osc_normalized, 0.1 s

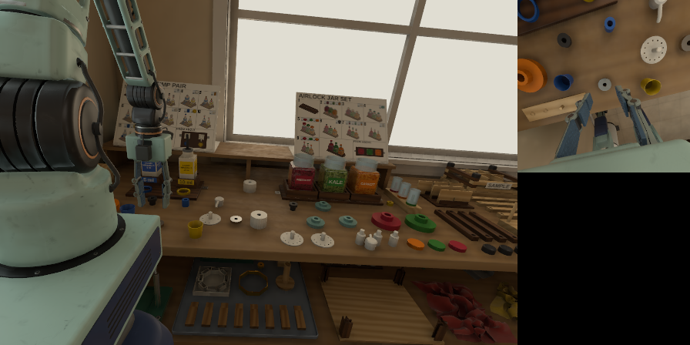R 382 17 951, -1 0 -100, 0 -100 0, 54. Base. Camera -259 -239 1289, 94 -5 -35, -2 -100 8

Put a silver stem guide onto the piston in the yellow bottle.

[-0.002, 0.000, -0.031, 0.000, 0.000, 0.000, 0.21, 0.000, 0.000, 0.000]
